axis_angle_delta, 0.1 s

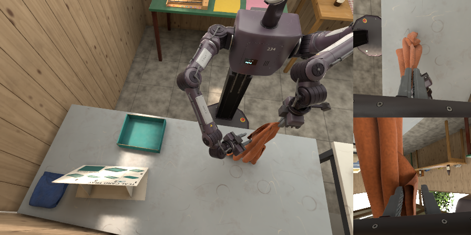R 482 8 275, -59 73 -34, -78 -63 0, 32. L 498 85 501, 0 0 -100, 100 1 0, 2. Base. Camera 924 -258 1231, -46 -11 -88, -18 98 -3

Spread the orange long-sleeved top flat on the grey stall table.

right position: -1.2 1.3 -0.6; rotation: -0.07 0.08 -0.99 0.2
left position: 0.0 0.0 0.0; rotation: -0.84 0.06 0.54 0.1; gripper: 0.0
base: 0.0 0.0 0.0
